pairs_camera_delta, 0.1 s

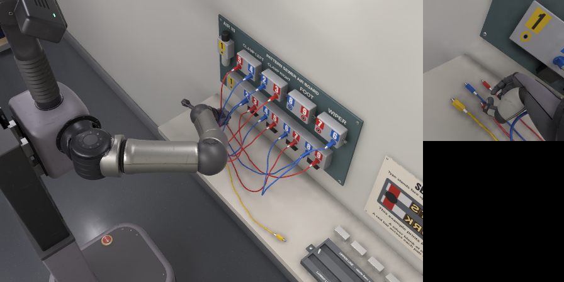R 16 -61 1642, -15 41 90, 81 -47 35, 1, tips 15 29 91, 15 50 92, 6 37 63, -9 34 56. Base. Camera 1269, -4 -63 -77

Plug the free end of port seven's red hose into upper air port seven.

position x=-4 y=+2 z=+6 rotation rx=+0.0 ry=+0.1 rz=+0.0 grip=-1 thumb thumb_x=+0 thumb_y=+0 thumb_z=+0 index index_x=+1 index_y=+0 index_z=-1 middle middle_x=+0 middle_y=+0 middle_z=+0 ring ring_x=+0 ring_y=+0 ring_z=+0 | base forward=+0 left=+0 turn_left=+0.0
